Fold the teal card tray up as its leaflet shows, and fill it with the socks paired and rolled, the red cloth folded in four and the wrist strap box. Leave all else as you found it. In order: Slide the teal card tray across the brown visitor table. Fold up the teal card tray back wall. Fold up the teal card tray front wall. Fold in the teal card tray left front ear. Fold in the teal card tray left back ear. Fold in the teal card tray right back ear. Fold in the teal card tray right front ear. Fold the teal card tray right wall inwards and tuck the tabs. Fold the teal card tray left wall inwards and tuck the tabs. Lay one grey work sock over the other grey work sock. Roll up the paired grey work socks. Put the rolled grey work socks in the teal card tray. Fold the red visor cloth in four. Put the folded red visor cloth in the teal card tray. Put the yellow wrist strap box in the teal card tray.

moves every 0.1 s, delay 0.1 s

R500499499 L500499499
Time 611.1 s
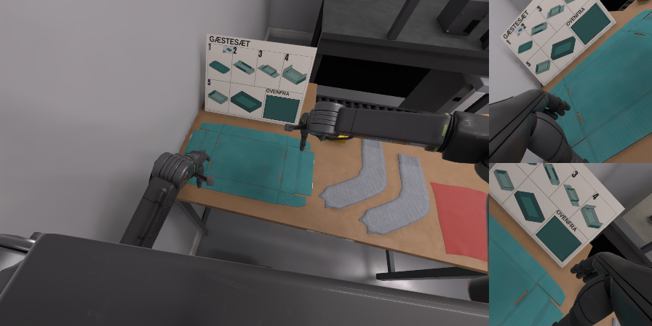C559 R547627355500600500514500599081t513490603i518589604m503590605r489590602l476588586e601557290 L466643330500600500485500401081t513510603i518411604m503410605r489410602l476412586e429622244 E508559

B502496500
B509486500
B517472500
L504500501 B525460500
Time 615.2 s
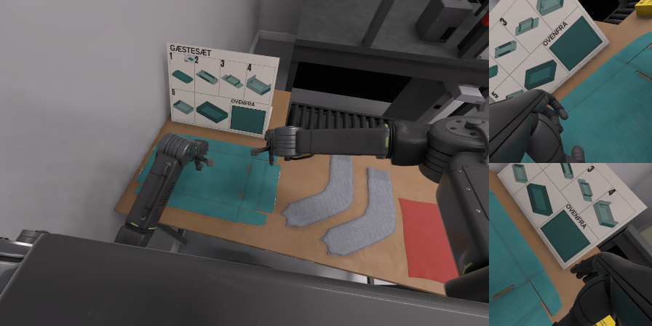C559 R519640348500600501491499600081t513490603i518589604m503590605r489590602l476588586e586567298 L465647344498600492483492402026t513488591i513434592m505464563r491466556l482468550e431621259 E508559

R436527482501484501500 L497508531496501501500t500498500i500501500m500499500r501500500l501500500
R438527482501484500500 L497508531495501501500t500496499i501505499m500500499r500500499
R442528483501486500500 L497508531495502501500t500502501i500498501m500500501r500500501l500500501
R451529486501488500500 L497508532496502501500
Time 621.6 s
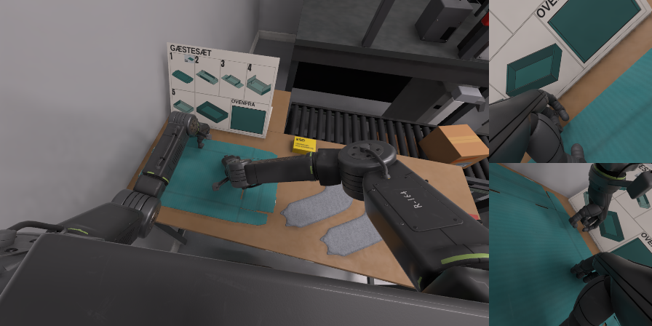C559 R486664339499600502464498593081t513493603i518589604m503590605r489590602l476588586e559584299 L460663375497599488477487403022t513485591i514436592m505464562r492466556l482467550e437612286 E508559

Rt500501501 L499490493
L500492494
hold
hold
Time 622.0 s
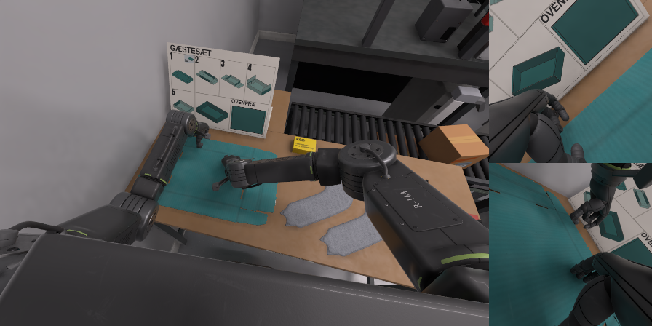C559 R486664339499600502463498593081t513493603i518589604m503590605r489590602l476588586e559584299 L459660374497599488477487403022t513485591i514436592m505464562r492466556l482467550e436613284 E508559

hold
hold
hold
hold
hold
Rt499500500
hold
hold
Rm500499501
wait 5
Rt500501500
hold
hold
hold
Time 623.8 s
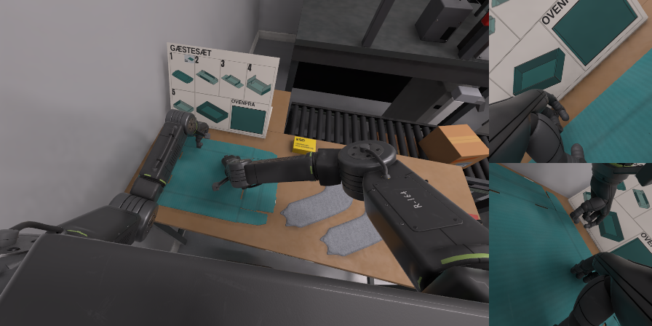C559 R486664339499600502464498593081t513493603i518589604m503590605r489590602l476588586e559584299 L460659373497599488477487404022t513485591i514436592m505464562r492466556l482467550e436613284 E508559

hold
hold
hold
hold
hold
Rm499500500
hold
hold
hold
hold
hold
hold
hold
hold
hold
hold
hold
Rm500499500
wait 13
Rm499499501
hold
hold
Rt501501500
hold
hold
hold
hold
hold
hold
hold
Rm500499500
hold
hold
Rt500501500
hold
hold
hold
hold
hold
Rm499499501
hold
hold
hold
hold
hold
hold
hold
L502499500501500499500
L508503505502500499500
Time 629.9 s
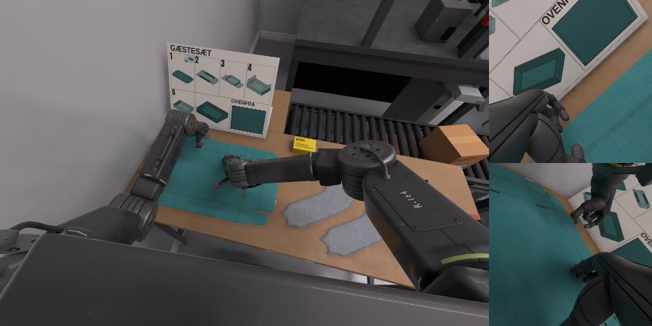C559 R486664339499600502463497593081t513493603i518589604m503590605r489590602l476588586e559584299 L460659373497599488477487404022t513485591i514436592m505464562r492466556l482467550e436613284 E508559

R502503499 L515508509504499499500
L517513510504499499500
R502504500m500499500 L515515508
L510515505
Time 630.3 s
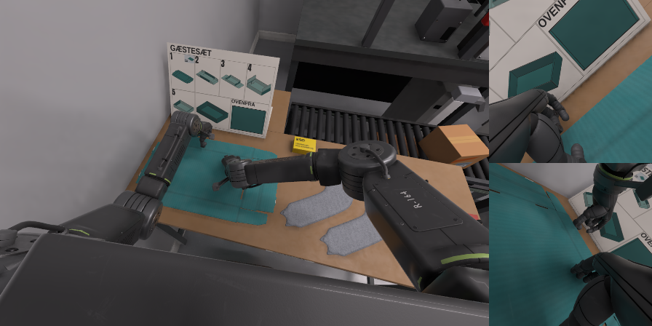C559 R486664339499600502463497593081t513493603i518589604m503590605r489590602l476588586e559584299 L463661376498600490477490403022t513485591i514436592m505464562r492466556l482467550e438613285 E508559

L506513502e502498504
R501505499 L503510501501500500500e497498504
L501508500e494497503
hold
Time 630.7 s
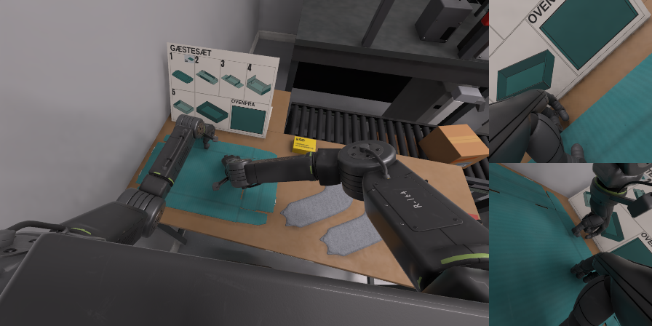C559 R486664340499600502464498593081t513493603i518589604m504590605r489590602l476588586e559584299 L465666377498600492478492403022t513485591i514436592m505464562r492466556l482467550e440612287 E508559

hold
R502505499
Rt499501500m499499501
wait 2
L500500498
L500500497
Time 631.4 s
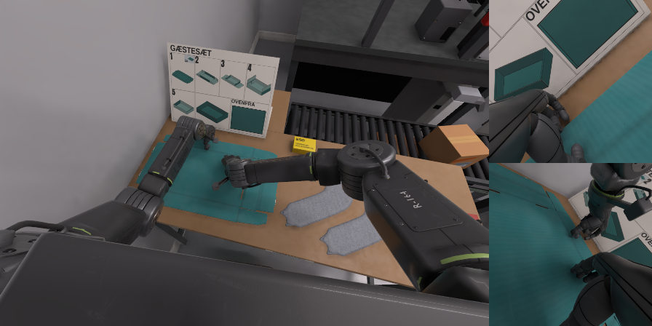C559 R486664340499600502464498593081t513493603i518589604m503590605r489590602l476588586e559584299 L465667377498600492478492403022t513485591i514436592m505464562r492466556l482467550e439612287 E508559

L500500496
L500500495
Rm500499502 L499499495
L499499495
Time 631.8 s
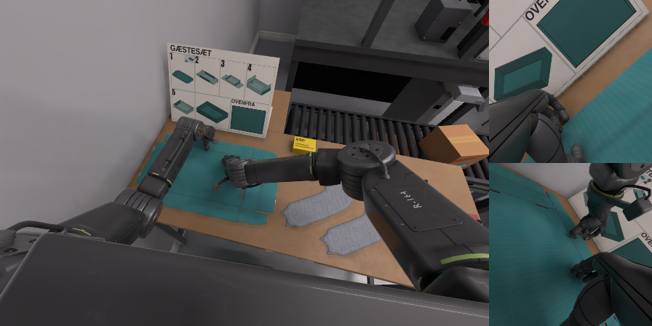C559 R486664340499600502464498593081t513493603i518589604m503590605r489590602l476588586e559584299 L465667376498600492478492403022t513485591i514436592m505464562r492466556l482467550e438612286 E508559

L499500495
L499500495
hold
Li500503499
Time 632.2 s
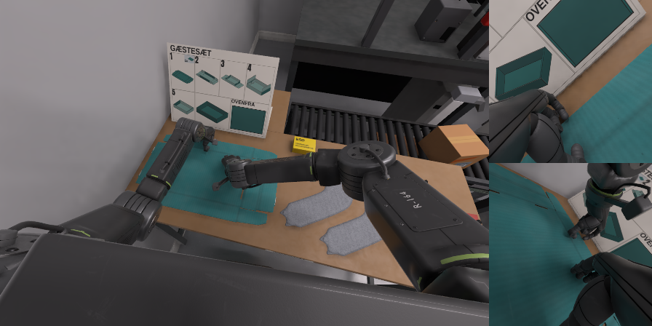C559 R486664340499600503464497593081t513493603i518589604m504589606r489590602l476588586e559584299 L465667375498600493478492403024t513485591i514434592m505464562r492466556l482467550e437613285 E508559

Rm499499500 Li500504499
Li500505499
Rm499500500 Li500506499
Li500507498
